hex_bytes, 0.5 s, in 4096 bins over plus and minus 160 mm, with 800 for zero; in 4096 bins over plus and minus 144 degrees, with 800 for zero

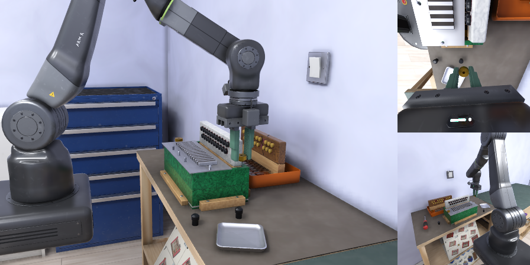R 103 238 785, 1 100 0, 91 -1 41, 23. Base. Camera 387, 0 23 97, 100 -1 0

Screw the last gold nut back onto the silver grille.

A9163D7E48007FF560FF8800800800
